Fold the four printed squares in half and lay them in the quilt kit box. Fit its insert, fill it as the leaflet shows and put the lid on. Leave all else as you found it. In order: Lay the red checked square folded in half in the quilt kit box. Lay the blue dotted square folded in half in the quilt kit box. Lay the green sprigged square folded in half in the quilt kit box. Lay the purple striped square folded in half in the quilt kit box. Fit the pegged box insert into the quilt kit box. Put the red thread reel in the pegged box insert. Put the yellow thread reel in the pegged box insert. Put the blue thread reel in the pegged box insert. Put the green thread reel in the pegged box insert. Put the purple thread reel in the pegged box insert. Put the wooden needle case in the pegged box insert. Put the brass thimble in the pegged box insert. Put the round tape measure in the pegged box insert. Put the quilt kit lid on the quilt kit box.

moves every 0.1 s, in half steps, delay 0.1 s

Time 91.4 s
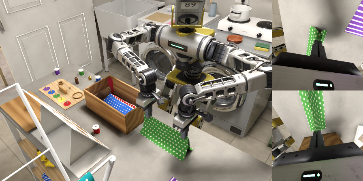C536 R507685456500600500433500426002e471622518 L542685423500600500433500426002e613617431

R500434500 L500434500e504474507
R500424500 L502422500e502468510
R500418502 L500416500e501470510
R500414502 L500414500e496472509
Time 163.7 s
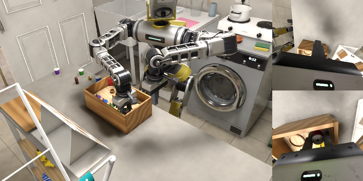C536 R480693466500600500431500427031e446634530 L514663450500600500431500427000e584605469

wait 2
R500498500500500500510
R500496500500500500507
R500486500
R500476500
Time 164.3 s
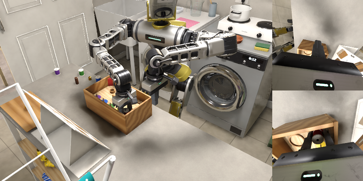C536 R480693466500600500431500427038e446634530 L514663450500600500431500427000e584605469

R500466500
R500456500
R500444500e502464501
R499438504
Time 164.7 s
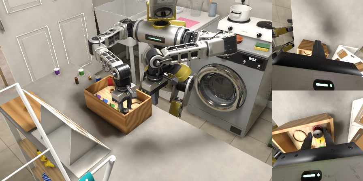C536 R480684466500600500431500427038e446630530 L514663450500600500431500427000e584605469

R491452529
R479470555
R469486574
R466496587
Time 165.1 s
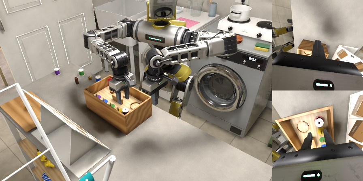C536 R477675475500600499431499427038e440624534 L514663450500600500431500427000e584605469

R465500591
R465502591e437496568
R465502591e443494570
R465500589
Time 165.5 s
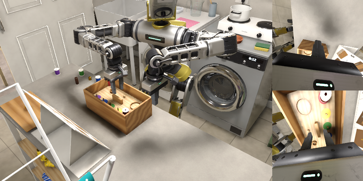C536 R469674494500600499431499427038e424624548 L514663450500600500431500427000e584605469

R465500589
R465502591
R465502591
R465502591
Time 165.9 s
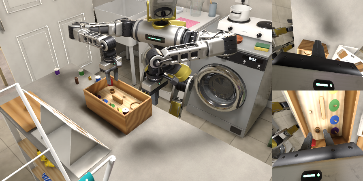C536 R461674514500600499431499427038e413624565 L514663450500600500431500427000e584605469

R465500591
R465500591
R465500591
R465502591
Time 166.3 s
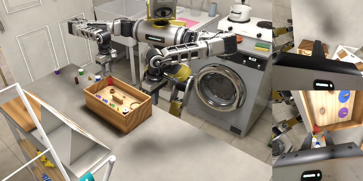C536 R454674534500600499431499427038e407626586 L514663450500600500431500427000e584605469

R465502589
R468504584
R477516564
R486520533
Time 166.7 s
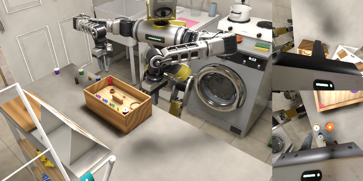C536 R446675553500600499431499427038e408630612 L514663450500600500431500427000e584605469

R494512508
hold
hold
hold
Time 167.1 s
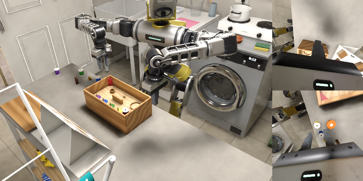C536 R445678555500600500431500427038e410631618 L514663450500600500431500427000e584605469

R499514502503502497508
R499530504506502492500
R500544506508500492500
R500552506509500494500
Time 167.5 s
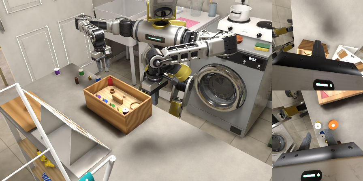C536 R445682556504600503431505428046e410632618 L514663450500600500431500427000e584605469

R501556504
R500554502500500500500
R500542500
R500530500498500500500
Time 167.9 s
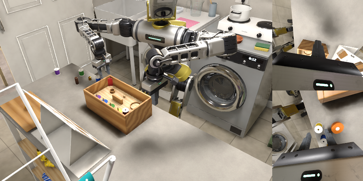C536 R445694557506600506431508428046e410635618 L514663450500600500431500427000e584605469

R500516500
hold
hold
R500510500499500502500
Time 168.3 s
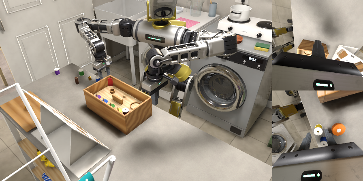C536 R445697557505600506431508428046e410636618 L514663450500600500431500427000e584605469

R500522500497500503500
R500528500497500503500
R500530500497500503500e499500496
R500530500497500503500
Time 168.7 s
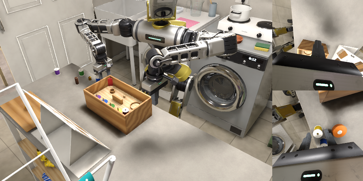C536 R445702557503600504431505428046e410637618 L514663450500600500431500427000e584605469

R500528500495500503500
R500528502497500503500
R500522500497500503500
R500512498499500502500
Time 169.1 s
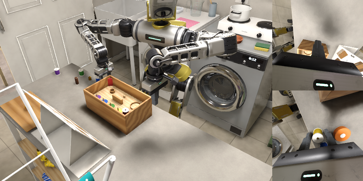C536 R445708557501600501431501428046e410638618 L514663450500600500431500427000e584605469

R500504500
hold
hold
R500500500500500500494
hold
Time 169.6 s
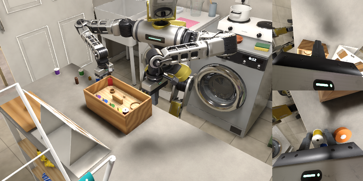C536 R445709557500600500431500428046e410638617 L514663450500600500431500427000e584605469

R500500500500500500494
hold
R500500500500500500494
hold
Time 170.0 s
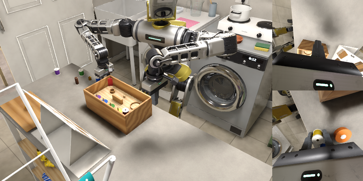C536 R445709557500600500431500428035e410638617 L514663450500600500431500427000e584605469

R500500500500500500494
hold
hold
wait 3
R497486497
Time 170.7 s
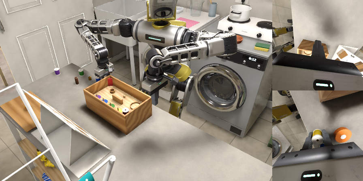C536 R445709557500600500431500428031e410638617 L514663450500600500431500427000e584605469

R492470494
R489456488
R488444486
R488430486
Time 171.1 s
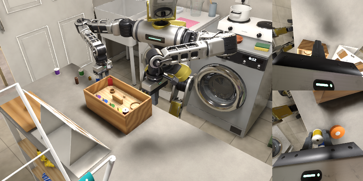C536 R443702555500600500431500428031e410637618 L514663450500600500431500427000e584605469

R489420488
R494416493
R499416496
R505426486
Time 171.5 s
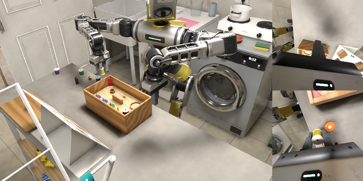C536 R442684553500600500431500428031e410633618 L514663450500600500431500427000e584605469

R511444468e488474453
R520470441
R529490418
R533500409
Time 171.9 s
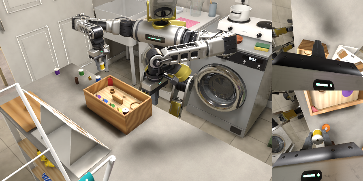C536 R445674544500600501431501428031e407628607 L514662450500600500431500427000e584605469

R533502409
R533502409
R532500407
R533500409e525488409
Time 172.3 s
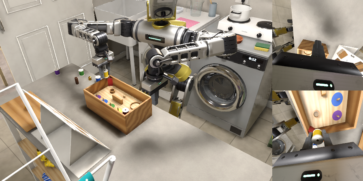C536 R452674523500600501431501428031e408626582 L514663450500600500431500427000e584605469

R533502409e530490414
R531500410e537492417
R530500408
R532500407
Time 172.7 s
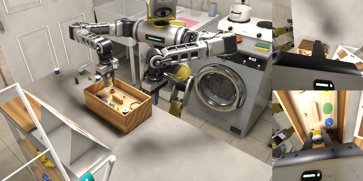C536 R460674503500600501431501428031e415624562 L514663450500600500431500427000e584605469

R533500409
R529500412
R527502419
R520510439
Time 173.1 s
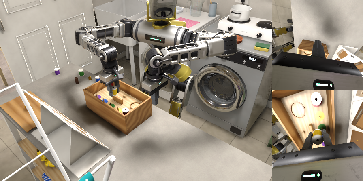C536 R467674484500600501431501428031e427624545 L514663450500600500431500427000e584605469

R511518462
R504530483
R500538494
R500536498e498510500
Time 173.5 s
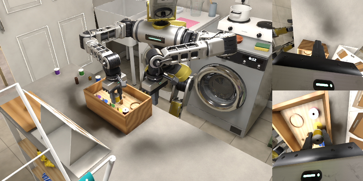C536 R470679476500600501431501428031e433626538 L514663450500600500431500427000e584605469

R500530500
R500516500
hold
hold
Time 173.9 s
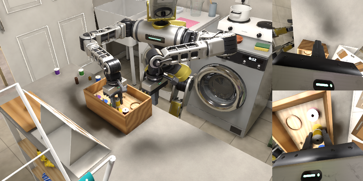C536 R470684476500600500431501428031e433629538 L514663450500600500431500427000e584605469

hold
R500506502
R502514501
R502516500
R500514500498500500500
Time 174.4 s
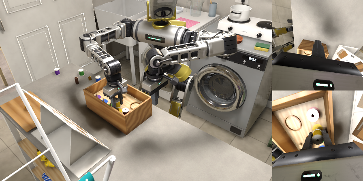C536 R470686476500600500431501428031e433629538 L514663450500600500431500427000e584605469

R500512500
R500510500500500500500
R500506500
hold
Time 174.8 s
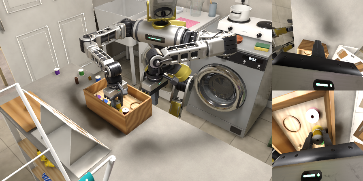C536 R470689476500600500431500428031e433631538 L514663450500600500431500427000e584605469

hold
R500506500
R500512500
R500516500
R500516500
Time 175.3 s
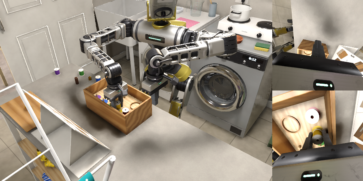C536 R470690476500600500431500428031e433632538 L514663450500600500431500427000e584605469

R500516500
R500512500
R500506500
R500502500
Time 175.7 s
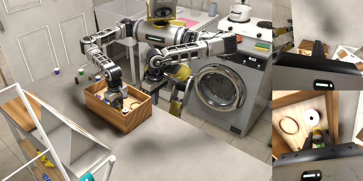C536 R470693476500600500431500428031e433633538 L514663450500600500431500427000e584605469

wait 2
R500500500500500500510
R500498500500500500508
R500496500
R500494500
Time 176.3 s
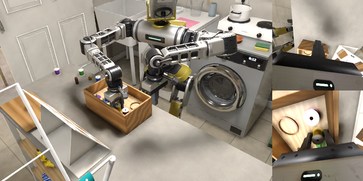C536 R470693476500600500431500428039e433633538 L514663450500600500431500427000e584605469

R500486500
R500476500
R500466500
R500456500
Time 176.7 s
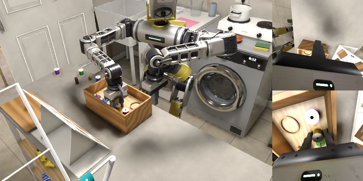C536 R470690476500600500431500428039e433632538 L514663450500600500431500427000e584605469

R500444500
R497436505e499464504
R489450530e481468521
R477472557e457484544
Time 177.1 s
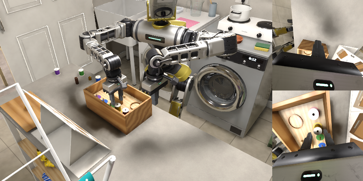C536 R470678477500600500431500428039e433626539 L514662450500600500431500427000e584605469

R467490574e445496559
R463496583e443500568
R463500590e445502576
R463500590e450498581
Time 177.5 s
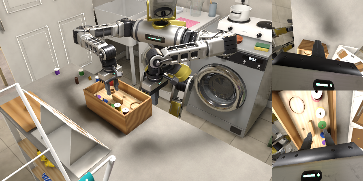C536 R463674492500600499431499428039e422624551 L514663450500600500431500427000e584605469

R463500590
R463502590
R462502588
R462500588
